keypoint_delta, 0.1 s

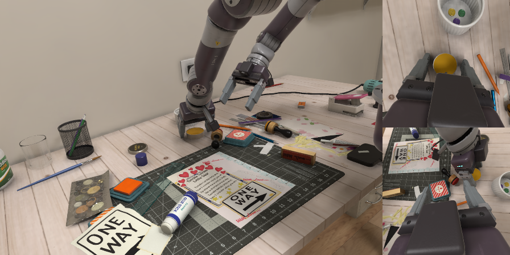R 105 270 785, -56 66 -50, -71 -7 70, 82. L -27 359 815, -15 84 52, 96 -1 29, 78. Camera 378, -4 39 92, 99 11 0

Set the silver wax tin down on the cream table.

R495502494545515504522525492 L500500501505500502495500499
